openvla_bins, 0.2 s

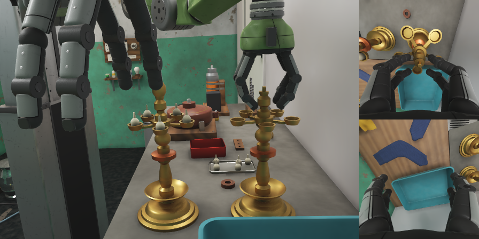R -67 -26 292, 6 96 27, 31 -27 91, 126, tips 18 -74 147, 18 74 147, -18 74 147, -18 -74 147. L 164 -37 618, 6 96 27, 100 -4 -7, 34, tips 18 25 146, 18 -25 146, -18 -25 146, -18 24 147. Base. Camera 391, -6 -96 -27

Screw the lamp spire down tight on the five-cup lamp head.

128 128 128 128 128 128 255 128 128 128 128 128 128 128 128 128 128 128 128 130 128 128 127 101 121 69 128 128 128 128 128 128 128 128 128 128 128 128 128 128 128
